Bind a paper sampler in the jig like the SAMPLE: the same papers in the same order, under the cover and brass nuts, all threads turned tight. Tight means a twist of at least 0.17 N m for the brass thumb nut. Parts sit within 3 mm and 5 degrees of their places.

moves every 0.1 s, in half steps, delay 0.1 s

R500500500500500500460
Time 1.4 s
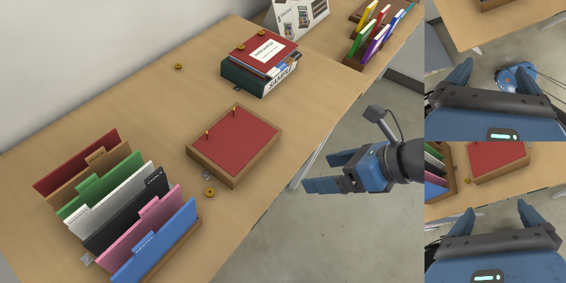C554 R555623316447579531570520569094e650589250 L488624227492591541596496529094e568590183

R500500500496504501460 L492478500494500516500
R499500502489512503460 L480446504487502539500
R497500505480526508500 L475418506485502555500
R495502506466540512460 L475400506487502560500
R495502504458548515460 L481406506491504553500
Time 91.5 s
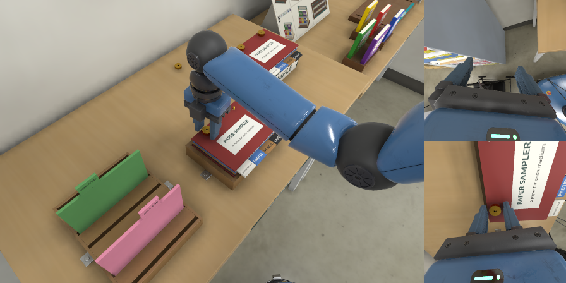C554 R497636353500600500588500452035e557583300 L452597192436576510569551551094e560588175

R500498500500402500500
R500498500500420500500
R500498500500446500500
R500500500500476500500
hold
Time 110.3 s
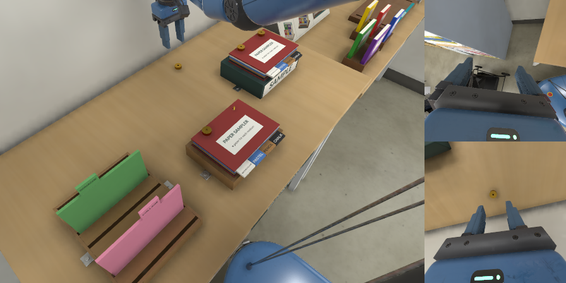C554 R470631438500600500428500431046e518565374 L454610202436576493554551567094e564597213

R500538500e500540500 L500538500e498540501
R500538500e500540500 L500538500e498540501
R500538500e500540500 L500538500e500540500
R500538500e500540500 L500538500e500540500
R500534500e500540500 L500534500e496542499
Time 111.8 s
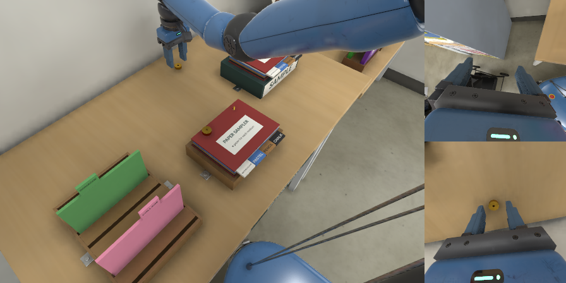C554 R471650438500600500428500431046e518584374 L454625201436576493554551567094e563616213

R505526503
R502518501
R500508500
hold
hold
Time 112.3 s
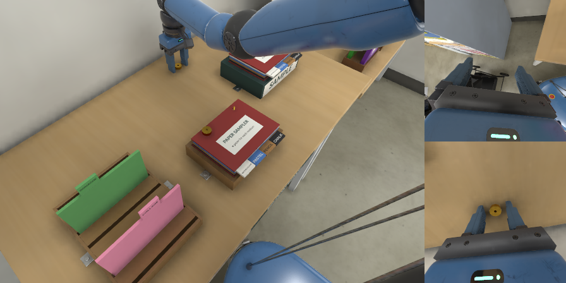C554 R471655439500600500428500431046e518583375 L454625201436576493554551567094e563616213

R500500500500500500460
R500502500500500500460
R500500500500500500460
hold
R502500499500500500461
hold
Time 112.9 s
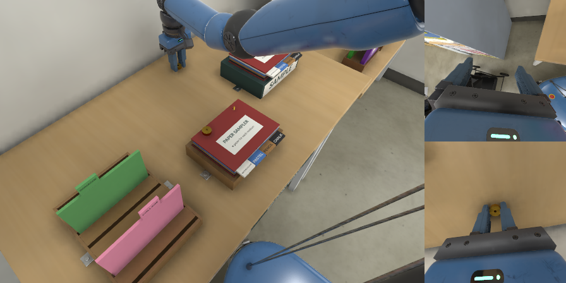C554 R471655439500600500428500431023e518583375 L454625202436576493554551567094e563616213

hold
R500500500
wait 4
R498500501
hold
hold
hold
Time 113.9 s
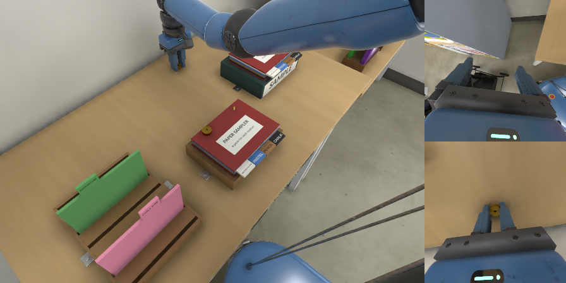C554 R471655439500600500428500431022e518582375 L454625201436576493554551567094e563616213

R500498500 L500496500
R500486500e500488500 L500486500e500486500
R500470500e500470500 L500472500e502468499
R500456500e500460500 L502458499e500458500
R501448498e501462498 L502450499e496460499
R501450498e501462498 L502450499e494460500
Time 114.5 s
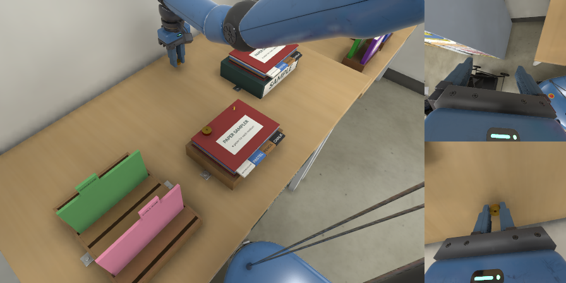C554 R471649439500600500428500431022e518577375 L454619202436576493554551567094e562610213

R500458500e500460500 L500458500e498460501
R500460500e500460500 L500460500e500460500
R500460500e500460500 L500460500e500460500
R500462500e500460500 L499460498e500460500
R500462500e500460500 L499462498e500460500
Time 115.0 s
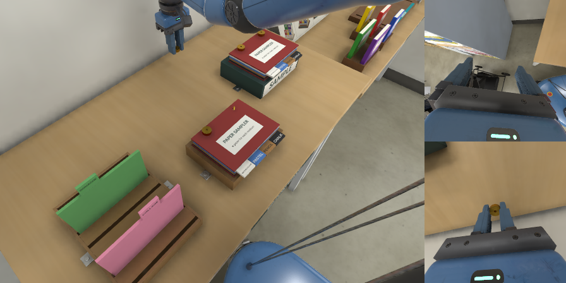C554 R471636438500600500428500431022e518566375 L454606202436577493554551567094e562599213

R500460500e500460500 L500462500e502460499
R500466500e500458500 L500468500e506458500
R500480500e499464502 L500480500e509466502
hold
hold
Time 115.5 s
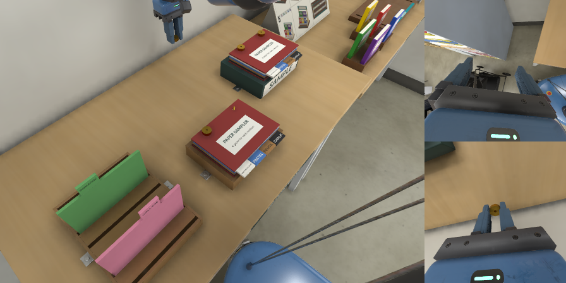C554 R471627438500600500428500431022e518555375 L454597201436576493554551567094e562588213

hold
hold
hold
R512498484500480500500
R525500465500458500500
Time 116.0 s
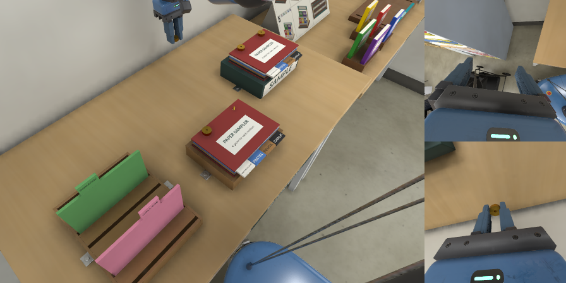C554 R471628438500600500428500431022e518555375 L454597202436576493554551567094e563588213

R538502447500438500500
R548502431500422500500
R554502423500414500500
R556502421499410498500
R554502421499410498500
